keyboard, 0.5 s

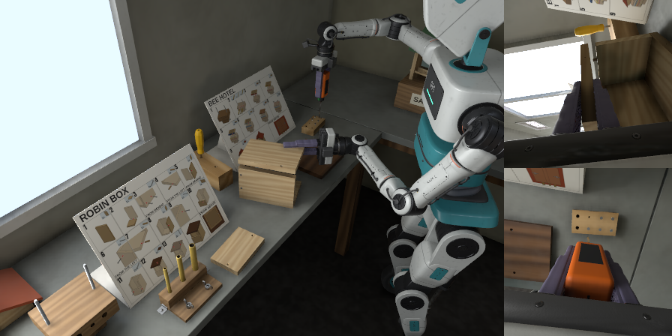R 285 788 1554, 1 100 0, 61 0 80, 42. L 114 821 1189, -100 0 -6, 0 100 -1, 18. Base. Camera 985, -1 61 79, 100 1 0

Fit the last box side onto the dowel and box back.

R> x10 L> a1 f13 w1 q1 x18
